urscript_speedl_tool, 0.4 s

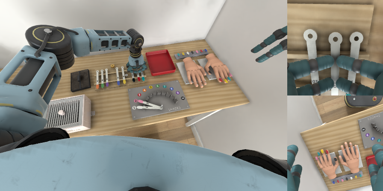R 384 208 229, 0 100 0, -99 0 11, 112, tips 19 -66 131, 19 66 131, -19 66 131, -19 -66 131. L -42 535 445, 0 100 -1, 98 0 20, 2, tips 19 9 109, 19 -9 109, -19 -9 109, -19 9 109. Base. Head 6 63. Camera 1371, 0 89 45, 100 0 0

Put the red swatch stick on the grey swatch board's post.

speedl(in_tool([0.001, 0.000, 0.000, 0.00, 0.00, 0.00]), a=5) # right
rq_move(0) # right
set_thumb([0.000, 0.000, 0.000]) # right
set_index([0.000, 0.000, 0.000]) # right
set_middle([0.000, 0.000, 0.000]) # right
set_ring([0.000, 0.000, 0.000]) # right
speedl(in_tool([-0.081, 0.020, -0.102, 0.01, 0.00, 0.85]), a=5) # left
rq_move(254) # left
set_thumb([0.000, 0.000, 0.000]) # left
set_index([0.000, 0.000, 0.000]) # left
set_middle([0.000, 0.000, 0.000]) # left
set_ring([0.000, 0.000, 0.000]) # left
set_base([0.000, 0.000, 0.000])
set_head([0.00, 0.00])
